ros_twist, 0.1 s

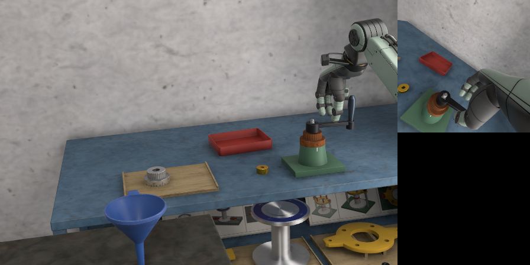R 516 120 152, 5 6 -100, 100 8 5, 39, tips 20 26 148, 31 84 150, 8 85 150, -13 48 79. Camera -846 583 584, 95 -7 -32, -10 -99 -6

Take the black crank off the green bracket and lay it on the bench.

twist: {linear: {x: 0.004, y: -0.001, z: -0.059}, angular: {x: 0.04, y: 0.11, z: -0.01}}
gripper: {position: 0.033}
thumb: {thumb_x: 0.001, thumb_y: 0.021, thumb_z: 0.000}
index: {index_x: 0.000, index_y: -0.017, index_z: 0.000}
middle: {middle_x: 0.000, middle_y: -0.013, middle_z: 0.000}
ring: {ring_x: 0.000, ring_y: 0.000, ring_z: 0.000}
